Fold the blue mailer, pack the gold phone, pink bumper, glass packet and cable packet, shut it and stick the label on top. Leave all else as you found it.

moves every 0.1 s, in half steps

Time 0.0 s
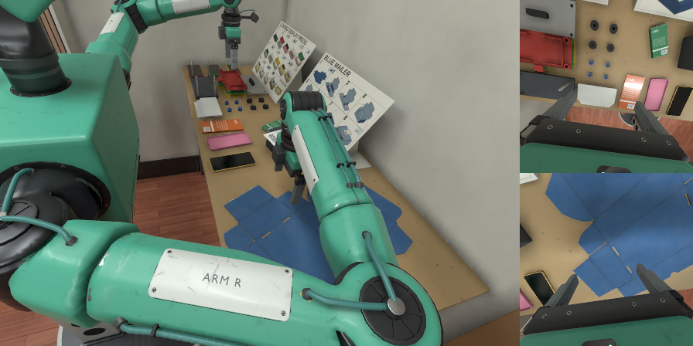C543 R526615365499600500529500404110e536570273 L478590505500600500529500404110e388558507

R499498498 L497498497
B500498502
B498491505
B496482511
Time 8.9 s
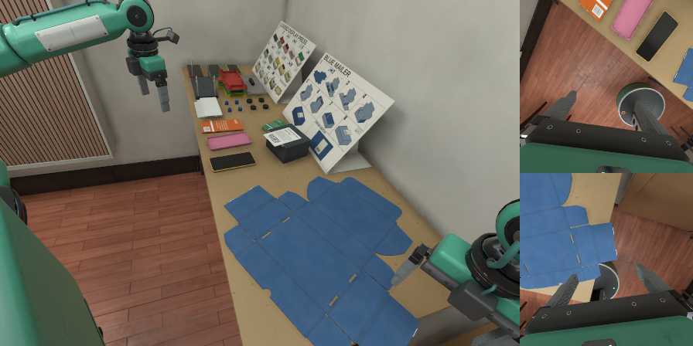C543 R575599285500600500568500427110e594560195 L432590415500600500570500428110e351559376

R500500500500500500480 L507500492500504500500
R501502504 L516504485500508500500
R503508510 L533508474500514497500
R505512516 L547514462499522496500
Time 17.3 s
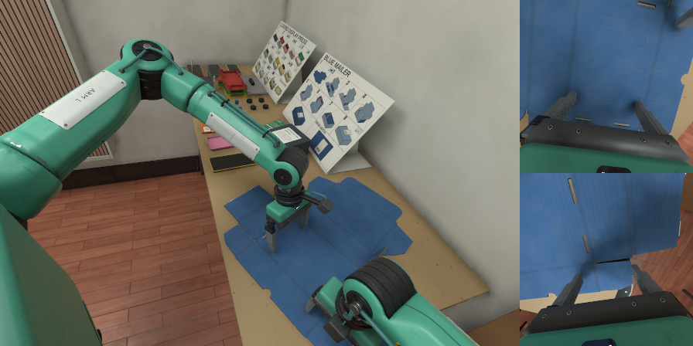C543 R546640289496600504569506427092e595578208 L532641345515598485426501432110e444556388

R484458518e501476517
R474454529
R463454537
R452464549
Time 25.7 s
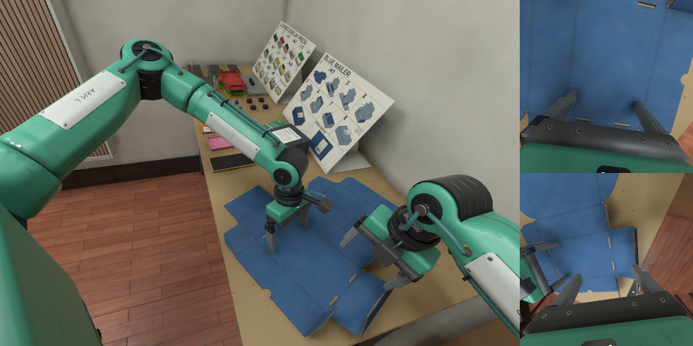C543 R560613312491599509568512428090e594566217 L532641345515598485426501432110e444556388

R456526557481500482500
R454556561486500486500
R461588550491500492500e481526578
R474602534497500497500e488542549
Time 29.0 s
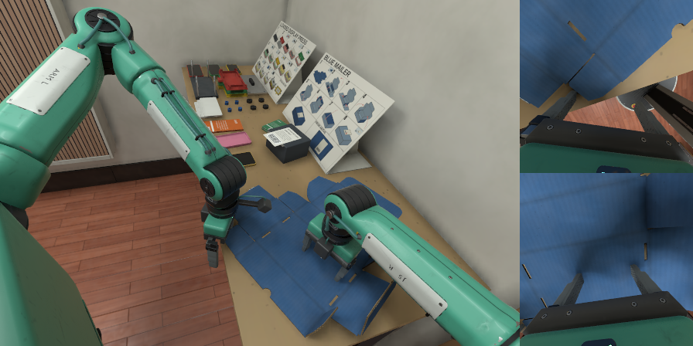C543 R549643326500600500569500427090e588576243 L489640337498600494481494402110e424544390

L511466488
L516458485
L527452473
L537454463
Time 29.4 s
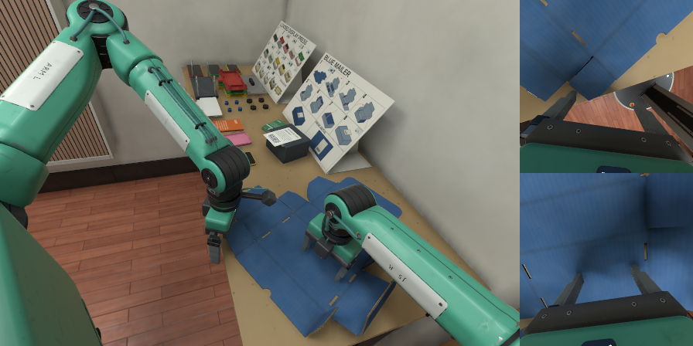C543 R549643326500600500569500427090e589576243 L491632335498600495481494402110e425540388

L548464451
L553482444e565488478
L555504440e575498478
L553524442e576512479
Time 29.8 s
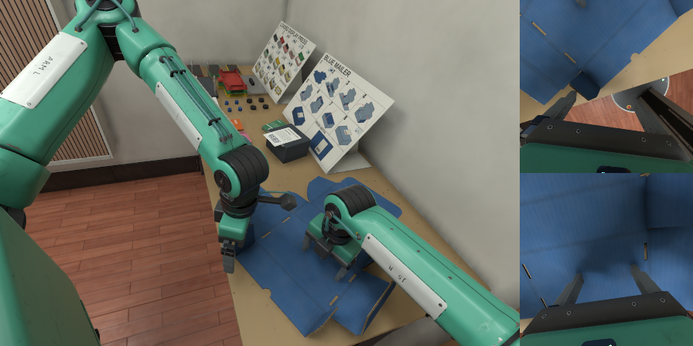C543 R549643326500600500569500427090e588576243 L500624325500600497481497402109e437533383

L546546449
L537562457
L523568471
L516560485493502503500
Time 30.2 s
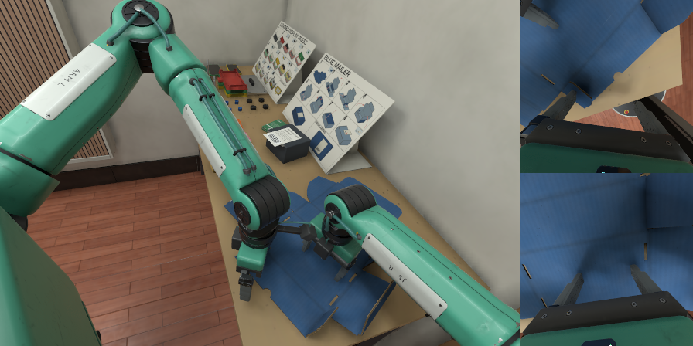C543 R549643326500600500569500427090e588576243 L509633316500600496479496402110e452538379

L505520506500514497500
L494494531508526494500
L486478555515540490500e456476513
L483474568521548488500e446470513
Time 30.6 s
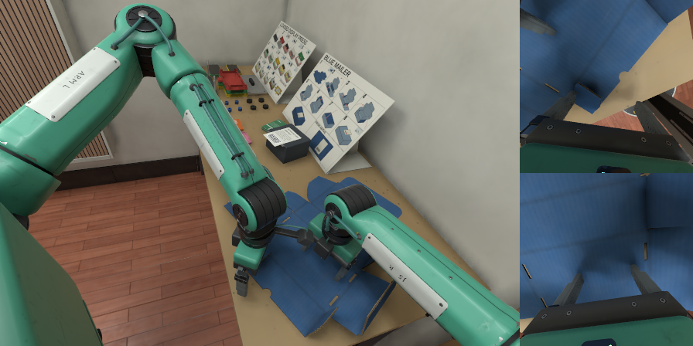C543 R549643326500600500569500427090e588576243 L508634321503600501462502407110e449538380

L482472574523552487500e436472516
L484474572521552488500e431480517
L492478563518544490500e440486515
L499484550514530491500e456494510
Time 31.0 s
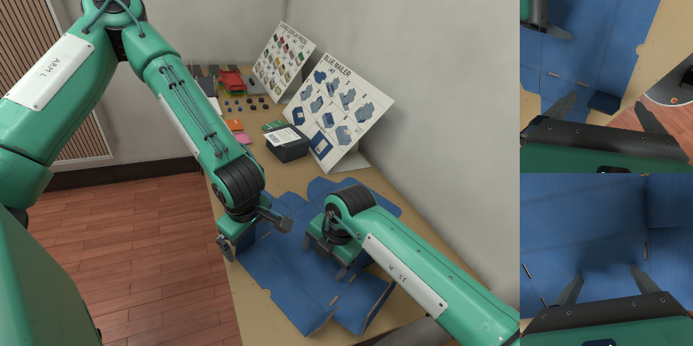C543 R549643326500600500569500427090e588576243 L505629335514598513433519428110e436534383

L509490536509516495500
L516492526
L519490518
L518484516
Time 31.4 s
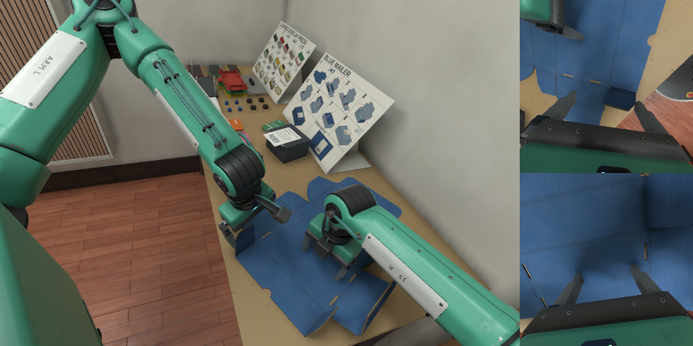C543 R549643326500600500569500427090e588576243 L507627341516597515429522434110e432533384

L519482518
L524484520
L529484526
L534486529
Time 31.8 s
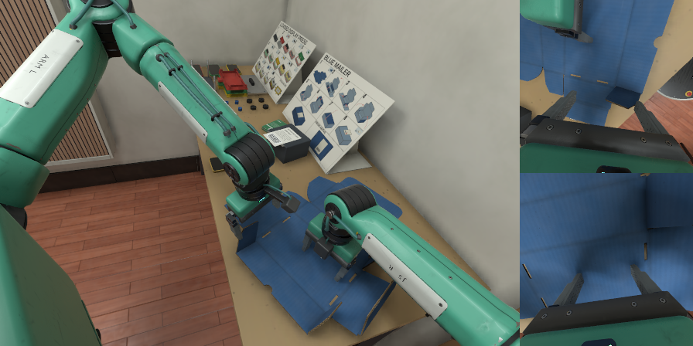C543 R549642326500600500568500427090e588576243 L511622345515598514428521434110e432533384

L539490535e506498498
L542494538e512504498
L544502542e516508500
L546510540e518512500
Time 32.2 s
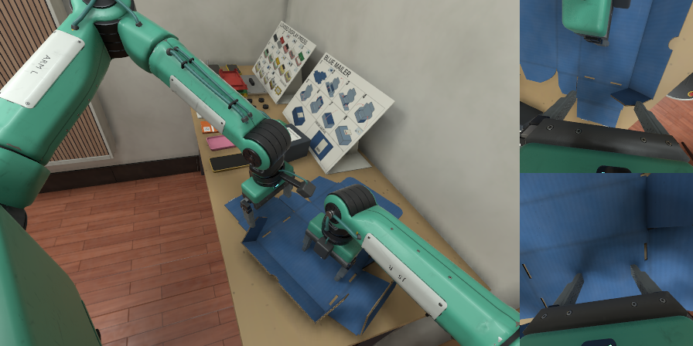C543 R549643326500600500568500427090e588576243 L518619351515598514428520433110e433533384

L543520540e521516501
L542528538e523520502
L536534535e525524503
L532534530e523522502
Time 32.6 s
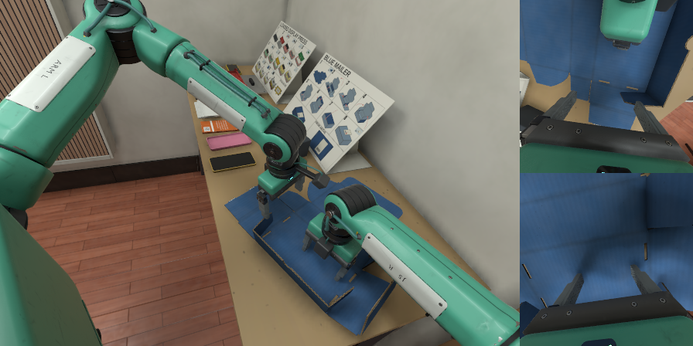C543 R549643326500600500568500427090e588576243 L526621359515598514428520433108e438536384

L530516527503500495500e516512500
L528494529503502495500e509502498
L531490547502516499500e503512503
L529500561499532506500e505526509
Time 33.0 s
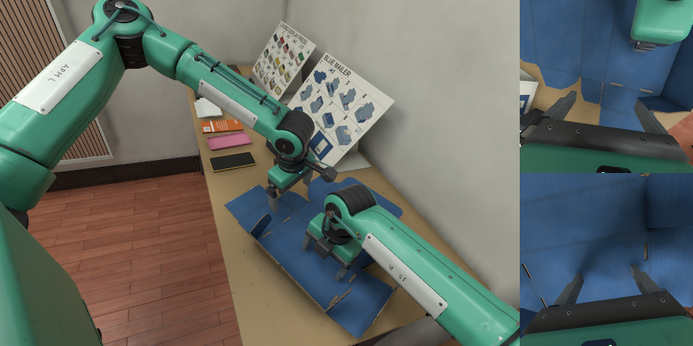C543 R549643326500600500568500427090e588576243 L532621365516598513425521437110e440538384

L527512571496544508500e506540513
L525518572496550508500e513546513
L524524574495550509500e518548509
L522524572495550509500e527544504
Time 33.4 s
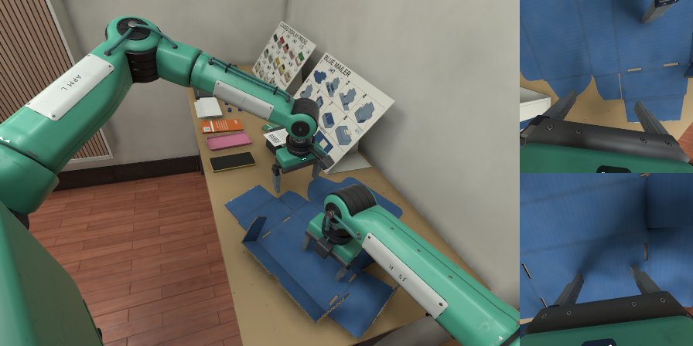C543 R549643326500600500568500427090e588576243 L537625380511599505407513465110e442547386

L518518557496540508500e527538501
L514512540498530507500e524528498
L508508522500516503500
hold
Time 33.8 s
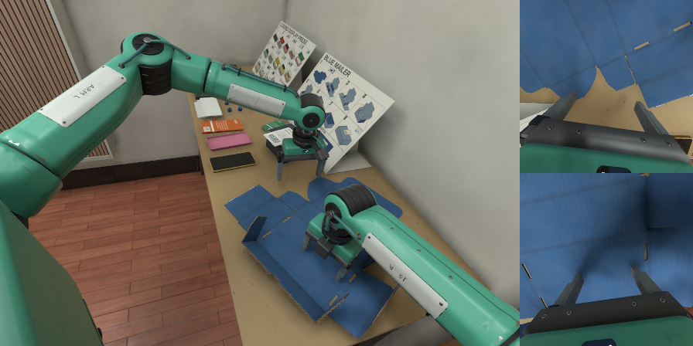C543 R549643326500600500568500427090e588575243 L540628390507600500401507486110e446553386

hold
hold
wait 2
L503502500
hold
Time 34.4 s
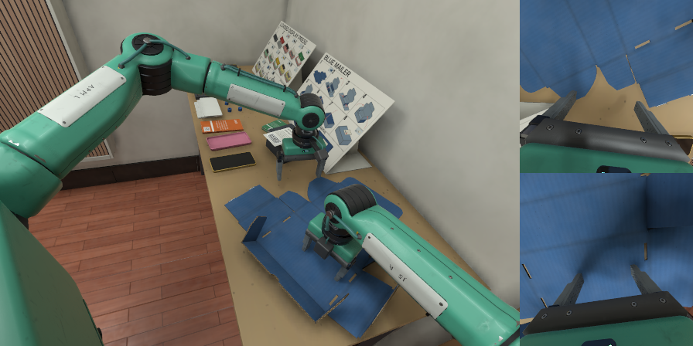C543 R549643326500600500568500427090e588575243 L540628390507600501401507486110e446553386

hold
L502500499
hold
L502504499
L503526500
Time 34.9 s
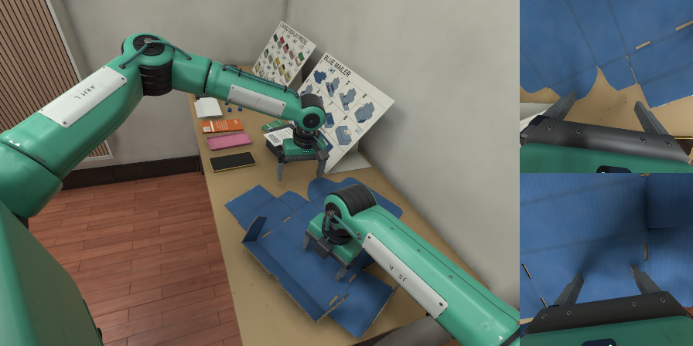C543 R549643326500600500568500427090e588575243 L540628390507600501401507486110e446553386

L504546499
L503554497
L505548496
L505540496e513518497
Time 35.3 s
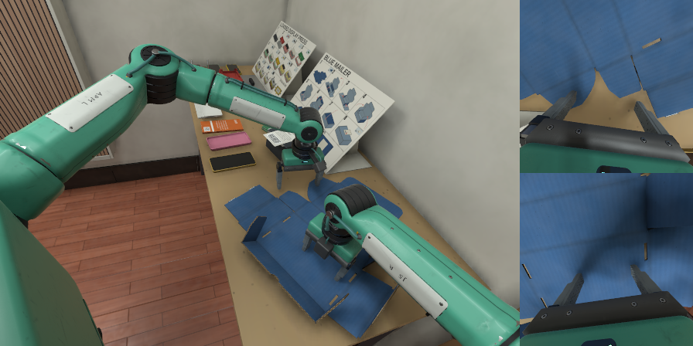C543 R549643326500600500568500427090e588575243 L541638389507600501401507486110e448558387

L506532495e516510495
L513518487e518510493
L518508481e519508492
L516506482
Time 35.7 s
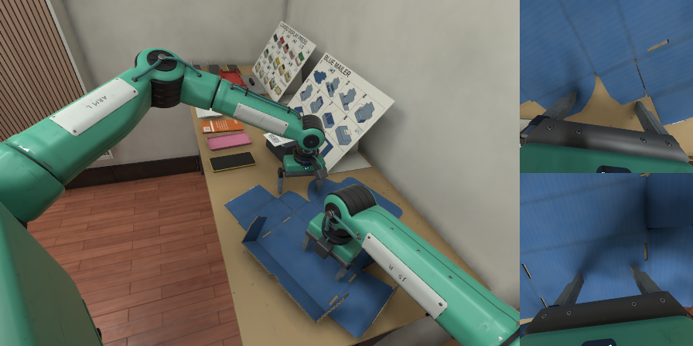C543 R549643326500600500568500427090e588576243 L543641388505600502401505487110e451559385

R499528498 L511500488
L510490490
L511478488
L515464483
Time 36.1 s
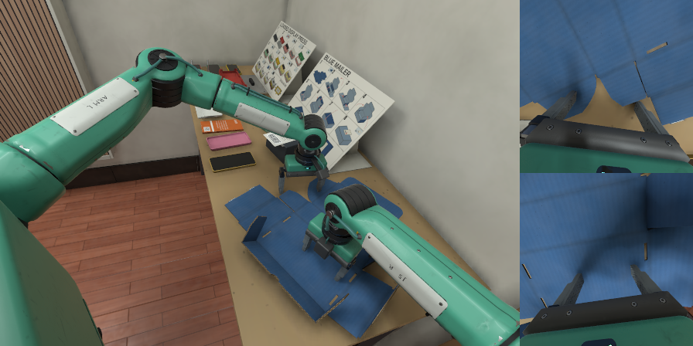C543 R549642326500600500568500427090e589576243 L543639388505600502401506488110e451558385

L519456479
L529452466
L540452454e529480482
L550466444e539484476
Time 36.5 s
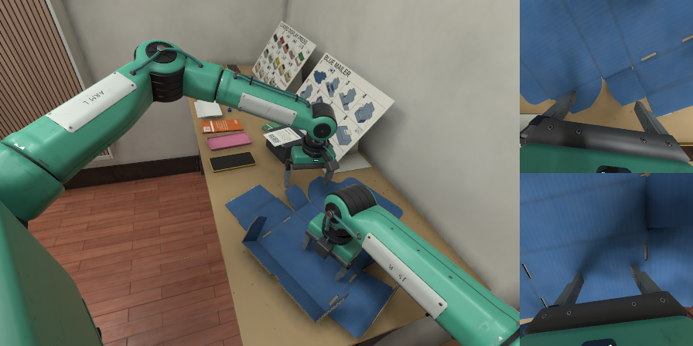C543 R550643326500600500568500427090e589576242 L547629384505600502401505489110e454554383

L555486437e545494473
L556510436e548508474
L555530440498496494500e547518475
L546552449
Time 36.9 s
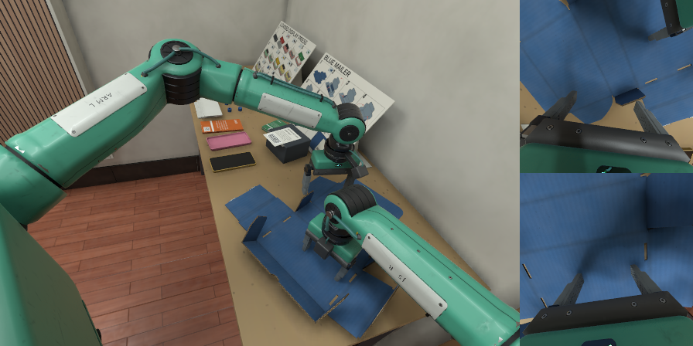C543 R550643326500600500568500427090e588576243 L558624371504600501401504488109e465552376

L537564460
L523570474
L516550482501498494500
L495520494498488501500
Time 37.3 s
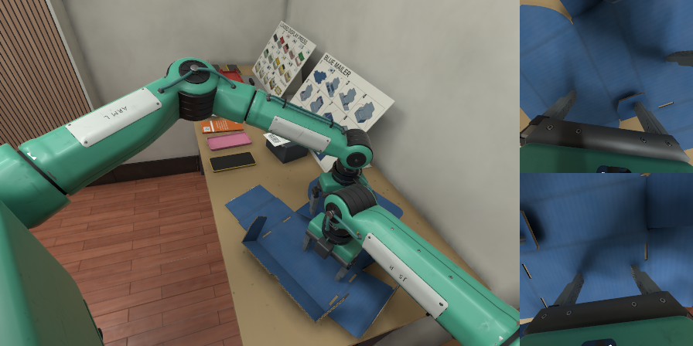C543 R550643326500600500568500427090e588575243 L563636365506600500401506486110e471559373

L469496507495474509500e491490505
L448478519493460516500
L436472523491452520500
L429472524489450524500
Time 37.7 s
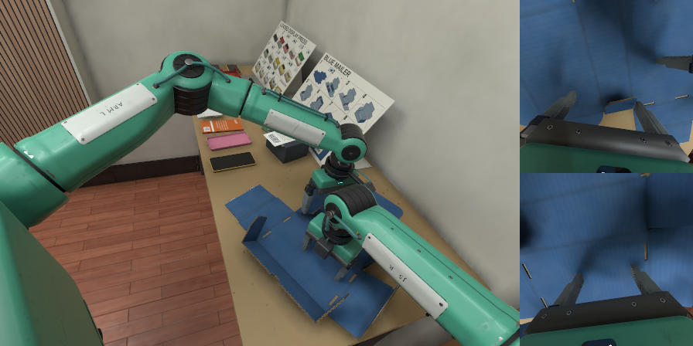C543 R550643326500600500568500427090e588576243 L554633368496600496408495461110e467556375

L431474523489450524500e468486518
L440478518491456520500e471486516
L449482510493466516500e474488513
L462488497495482509500
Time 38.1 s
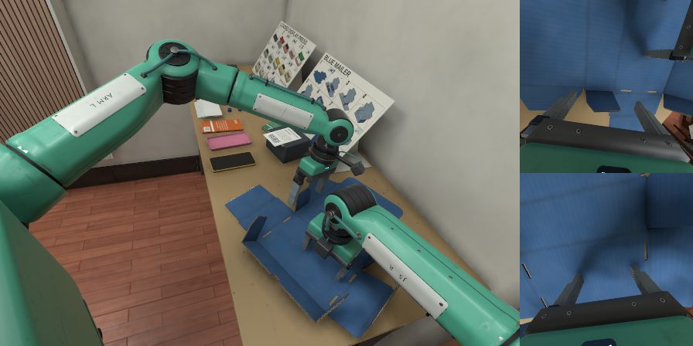C543 R550643326500600500568500427090e588575243 L542628371485598486426480436110e460552379

L471492487
L481492482
L485486484
L483484485
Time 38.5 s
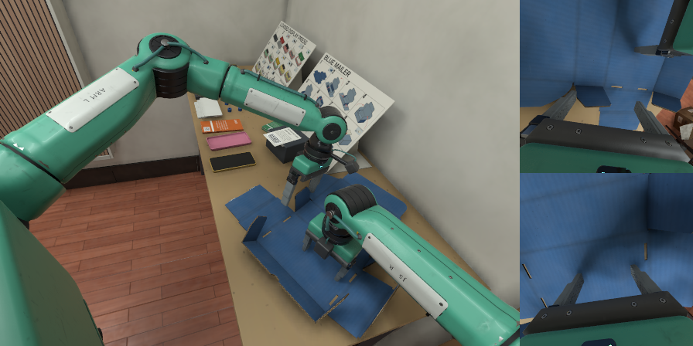C543 R550643326500600500568500427090e588575243 L537626368485598485428479434110e456550381

L481482482500500503500
L475484476
L472484471
L465488469e478484505
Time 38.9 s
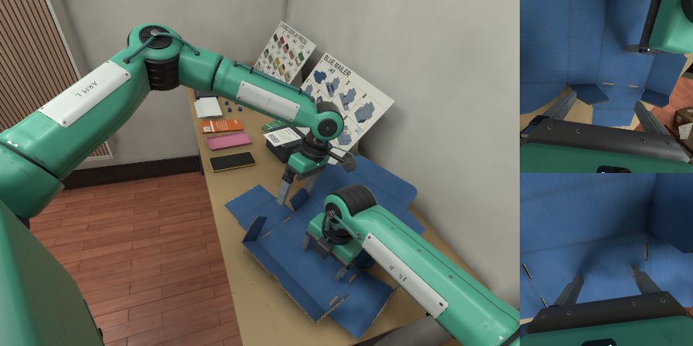C543 R549643326500600500568500427089e588575243 L533622365485598486428480433110e452547382

L461492465e478484505
L458498464e479490506
L462504466e482496507
L475508479
